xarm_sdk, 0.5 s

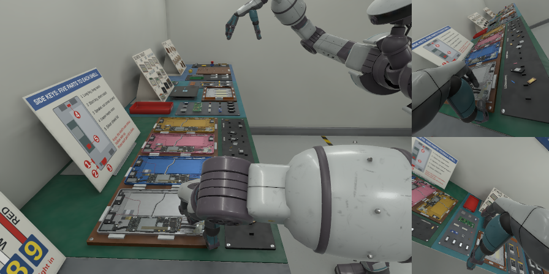R 648 -418 360, 0 0 -100, 100 0 0, 119, tips 21 -14 152, 30 130 154, 6 130 155. L 756 510 15, 5 -15 -99, -56 81 -15, 23, tips 24 -27 133, 25 -88 135, 9 -54 93. Base. Camera 693 970 444, 9 -91 -41, -100 -10 -1
right.set_servo_cartesian([648.0, -418.3, 360.1, -180.0, 0.0, 90.0])
right.set_gripper_position(850)
right.move_thumb(21.3, -13.6, 151.9)
right.move_index(29.9, 129.6, 153.6)
right.move_middle(5.7, 130.3, 154.5)
left.set_servo_cartesian([755.9, 509.7, 15.1, -171.3, -2.2, -145.6])
left.set_gripper_position(166)
left.move_thumb(24.2, -27.5, 133.1)
left.move_index(24.9, -88.2, 135.3)
left.move_middle(8.6, -54.0, 93.0)
base.move(0.0, 0.0, 0.0)

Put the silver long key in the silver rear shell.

right.set_servo_cartesian([648.5, -418.4, 359.8, -179.9, 0.0, 90.0])
left.set_servo_cartesian([744.1, 516.3, 15.3, -172.8, -2.0, -160.0])
left.set_gripper_position(19)
left.move_thumb(24.3, -41.7, 133.3)
left.move_index(27.1, -73.5, 135.5)
left.move_middle(8.6, -54.0, 93.2)
